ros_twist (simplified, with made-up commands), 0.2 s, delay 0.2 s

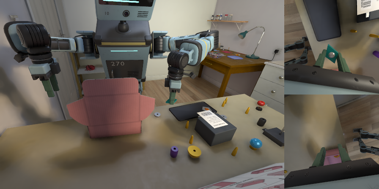R 562 -285 210, 0 1 -100, -100 -6 0, 40. L 508 237 110, 0 -1 -100, 97 -22 0, 35. Base. Camera 1083 19 476, -86 10 -49, 10 99 2

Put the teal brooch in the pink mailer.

right_twist: {linear: {x: 0.000, y: 0.000, z: 0.000}, angular: {x: 0.00, y: 0.00, z: 0.00}}
right_gripper: {position: 0.040}
left_twist: {linear: {x: 0.031, y: -0.265, z: 0.018}, angular: {x: 0.03, y: 0.01, z: 0.27}}
left_gripper: {position: 0.025}
cmd_vel: {linear: {x: 0.000, y: 0.000}, angular: {z: 0.00}}
